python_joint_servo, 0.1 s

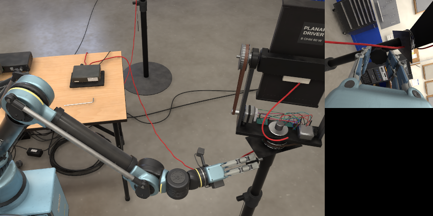R joints 111 37 129 91 32 31, 35 -941 946, 19 -98 1, -51 -9 86, 52. Camera -595 -566 1887, 70 -9 -71, -13 -99 0
arm.servo_j([1.942, 0.642, 2.243, 1.591, 0.560, 0.536])
arm.gripper.move(0.052)

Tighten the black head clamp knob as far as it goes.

arm.servo_j([1.943, 0.637, 2.237, 1.571, 0.560, 0.878])
arm.gripper.move(0.039)
